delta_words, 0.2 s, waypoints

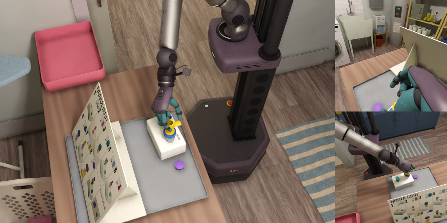R 14 1124 764, 40 85 -34, -60 -4 -80, 31, tips 15 15 124, 15 78 125, 6 44 74, -10 41 64, -22 40 58. Base. Camera 1345, -1 81 59, 100 1 0

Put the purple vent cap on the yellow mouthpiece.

R right 12 up 2 near 14 cw 13 open 1t500500500i500500500m500500500r500500501l500500500 B500500500
